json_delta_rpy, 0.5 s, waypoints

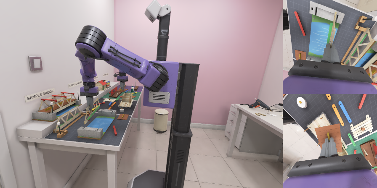R 400 -380 165, 0 0 -100, 94 -34 0, 3. L 460 117 150, -1 0 -100, 99 16 0, 3. Base. Camera 47 855 449, 13 -96 -25, -99 -14 5

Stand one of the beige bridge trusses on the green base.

{"right": {"position": {"x": 0.0, "y": -0.6, "z": -0.4}, "rotation": {"roll": 0.2, "pitch": -0.1, "yaw": 0.0}, "grip": 0.00}, "left": {"position": {"x": 4.0, "y": 0.6, "z": -18.0}, "rotation": {"roll": 0.0, "pitch": -0.1, "yaw": -4.7}, "grip": 0.00}}
